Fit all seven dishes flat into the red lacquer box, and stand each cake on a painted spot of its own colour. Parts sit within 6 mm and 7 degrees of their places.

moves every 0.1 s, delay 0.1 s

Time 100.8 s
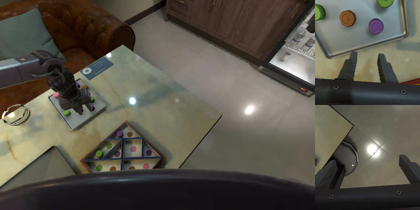C559 R606560338500600500600500502110e595494262 L412662340501600499593500538035e382556283

L468503518
L477505513
L488503506501500501500
L497500501
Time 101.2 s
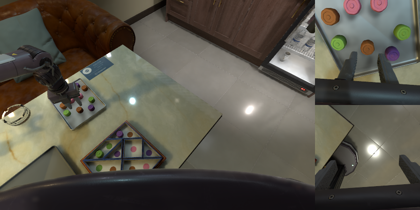C559 R606560338500600500600500502110e595494262 L399664347500600499593500538035e383557284

hold
hold
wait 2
L501499499
hold
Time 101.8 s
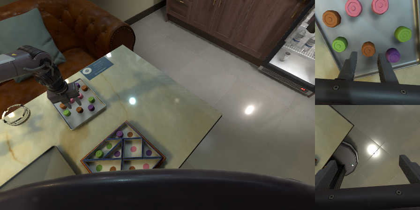C559 R606560338500600500600500502110e595494262 L399664347500600500593500538035e383557284

L501499499
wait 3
L500507499
L500515499
L501518498
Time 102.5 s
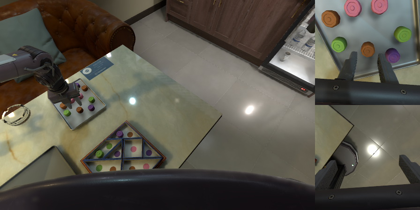C559 R606560338500600500600500502110e595494262 L399665348500600500593500538035e384558285

L501516499500500500495
L500513499
L500509499
L500504498
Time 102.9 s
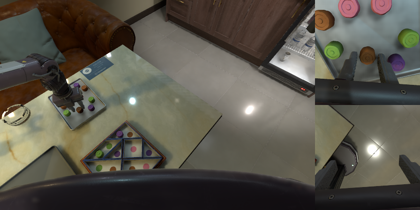C559 R606560338500600500600500502110e595494262 L399673347500600500593500538035e386562287

hold
L500499499
hold
hold
hold
L500499499500500500497
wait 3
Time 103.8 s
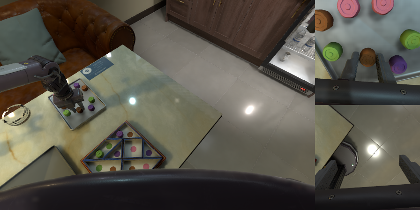C559 R606560338500600500600500502110e595494262 L399674347500600500593500538030e386562287

hold
hold
hold
L500489499e500493500
L502478498501499500500e496488498
